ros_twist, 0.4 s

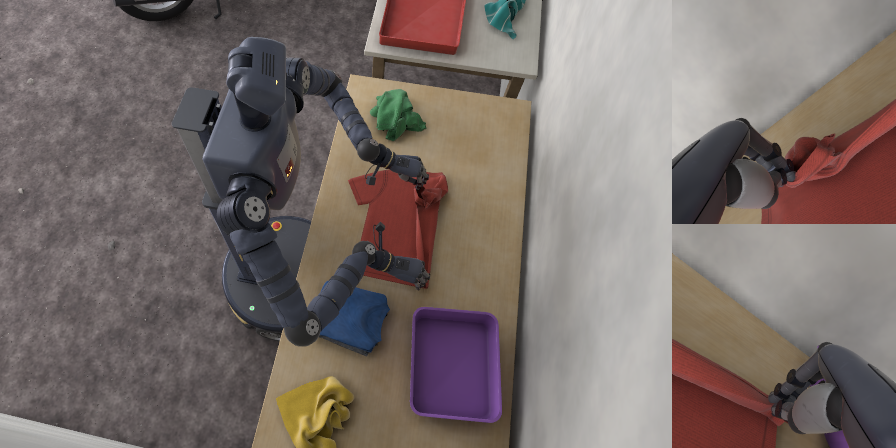R 547 -142 820, 43 0 -90, 90 -1 43, 0, tips 14 42 125, 23 50 126, 5 52 126, -12 47 122, -28 49 110. L 493 170 847, 42 0 -91, -91 1 -42, 0, tips 14 -58 116, 22 -45 123, 4 -52 124, -12 -47 122, -28 -49 110. Base. Camera 453 -776 2382, -12 44 -89, 98 21 -2

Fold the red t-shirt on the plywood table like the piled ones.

right_twist: {linear: {x: -0.023, y: 0.000, z: -0.026}, angular: {x: 0.00, y: -0.18, z: 0.00}}
right_gripper: {position: 0.000}
right_thumb: {thumb_x: 0.000, thumb_y: 0.000, thumb_z: 0.000}
right_index: {index_x: 0.000, index_y: 0.000, index_z: 0.000}
right_middle: {middle_x: 0.000, middle_y: 0.000, middle_z: 0.000}
right_ring: {ring_x: 0.000, ring_y: 0.000, ring_z: 0.000}
right_little: {little_x: 0.000, little_y: 0.000, little_z: 0.000}
left_twist: {linear: {x: -0.044, y: 0.000, z: -0.068}, angular: {x: -0.01, y: -0.19, z: 0.00}}
left_gripper: {position: 0.000}
left_thumb: {thumb_x: 0.000, thumb_y: 0.000, thumb_z: 0.000}
left_index: {index_x: 0.000, index_y: 0.000, index_z: 0.000}
left_middle: {middle_x: 0.000, middle_y: 0.000, middle_z: 0.000}
left_ring: {ring_x: 0.000, ring_y: 0.000, ring_z: 0.000}
left_little: {little_x: 0.000, little_y: 0.000, little_z: 0.000}
cmd_vel: {linear: {x: 0.000, y: 0.000}, angular: {z: 0.000}}
